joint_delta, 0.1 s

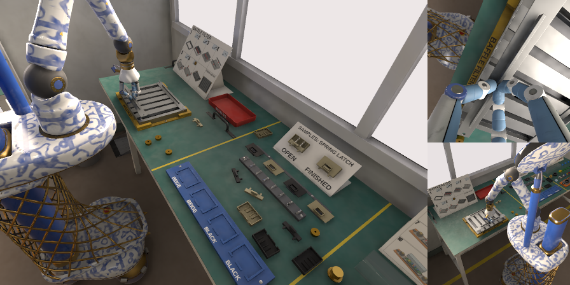R joints -33 26 1 128 -1 26 35, 358 202 66, 1 1 -100, 100 0 1, 0, tips 0 -12 144, 6 2 144, -4 2 145. Torso joints 592. Base. Camera 119 -843 677, 43 62 -66, 85 -53 6

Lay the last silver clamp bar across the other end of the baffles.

R491494500519500486509513t500516491i478488482m523488481
